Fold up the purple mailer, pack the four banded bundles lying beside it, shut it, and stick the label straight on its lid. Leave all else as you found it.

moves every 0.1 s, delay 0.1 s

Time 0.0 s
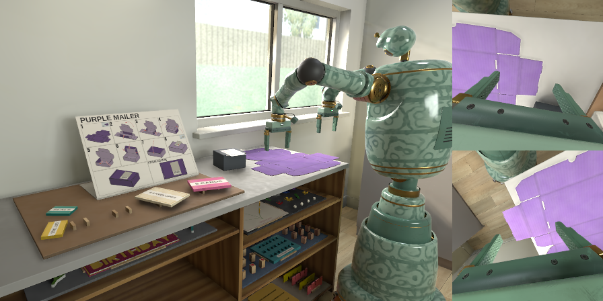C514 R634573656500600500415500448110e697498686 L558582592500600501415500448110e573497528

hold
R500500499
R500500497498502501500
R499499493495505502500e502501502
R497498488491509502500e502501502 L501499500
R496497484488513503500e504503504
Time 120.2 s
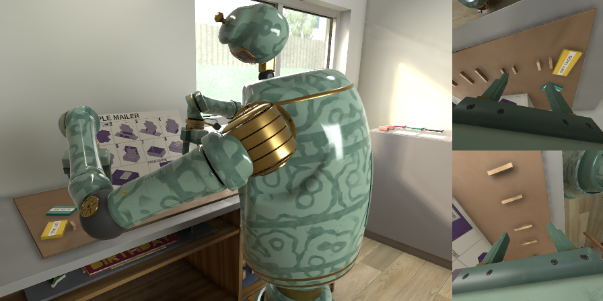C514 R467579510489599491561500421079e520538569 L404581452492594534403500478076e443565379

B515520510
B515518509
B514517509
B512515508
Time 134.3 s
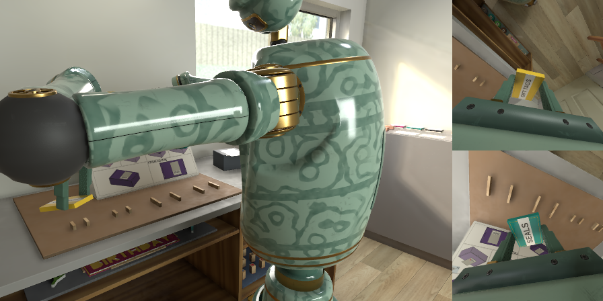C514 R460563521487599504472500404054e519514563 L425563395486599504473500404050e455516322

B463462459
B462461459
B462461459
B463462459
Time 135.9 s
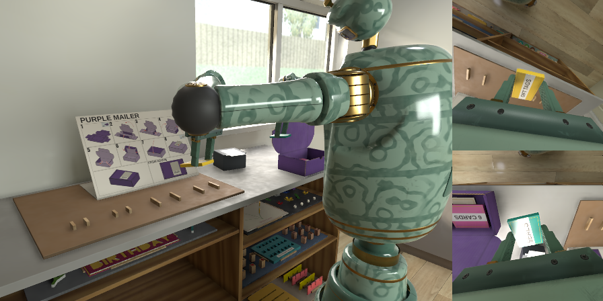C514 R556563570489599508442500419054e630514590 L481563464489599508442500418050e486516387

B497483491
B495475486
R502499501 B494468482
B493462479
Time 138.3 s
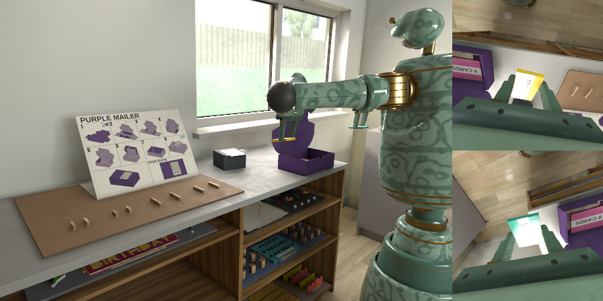C514 R665563630492599511419500441054e742514626 L560563554492599511419500441050e541516479

hold
hold
L513510521503499502500
L527519544505498504500
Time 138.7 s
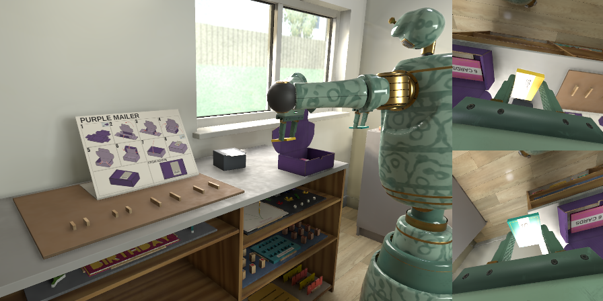C514 R665563630492599511419500441054e742514626 L560563554491599512420500440050e541516479

L534523554506498505500
L534523554507497505500
L534523552507497504500
L534523552507498504500
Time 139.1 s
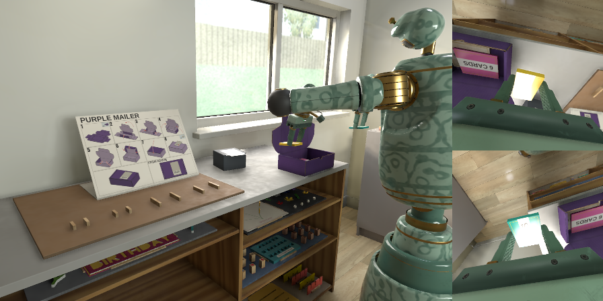C514 R665563630492599511419500441054e742514626 L574573577484597518422499437050e544522502

L533523552507498504500
L532523550506498504500
L529522545
L524521539503500501500
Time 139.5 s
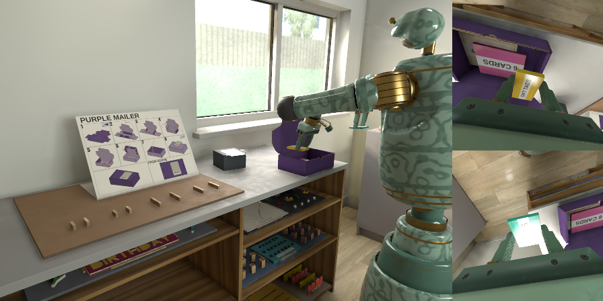C514 R665563630492599511419500441054e742514626 L588583598478594525424499435050e556530523

L515514524
L507505509
L502500501
hold
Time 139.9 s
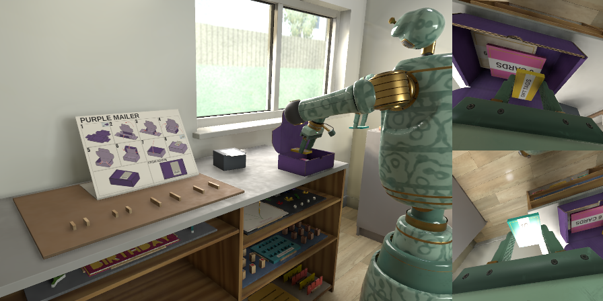C514 R665563630492599511419500441054e742514626 L593588607478594526424500435050e565534532

hold
L500500500
hold
L500508499
L500523499
L500532499
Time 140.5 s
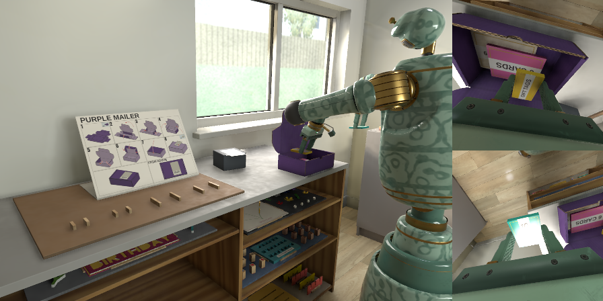C514 R665563630492599511419500441054e742514626 L593591607478594526424500435050e565537532

L500531499
L500524499
L501516499
L501509499
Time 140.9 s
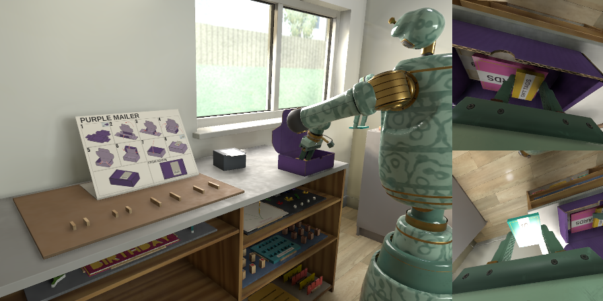C514 R665563630492599511419500441054e742514626 L592603607478594526424500435050e567542531

L500504500
L500502499499500500511
hold
hold
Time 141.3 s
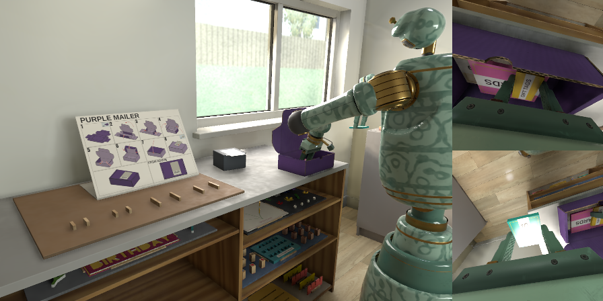C514 R665563630492599511419500441054e742514626 L593604607477594526424500435058e568543531

hold
L500494500
L500481500
L500469500
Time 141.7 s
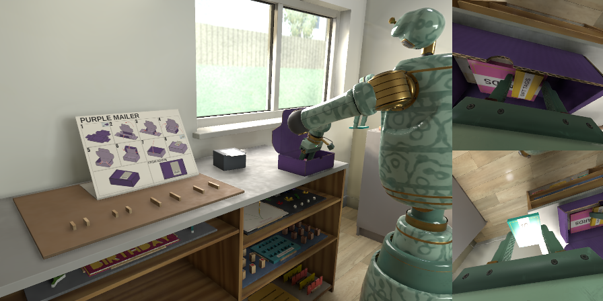C514 R665563630492599511419500441054e742514626 L593603607477594526424500435061e568543531

L500465499
R487505499501499501500 L498466497
R462514498502498502500 L495468492
R444521496503498502500 L489474482
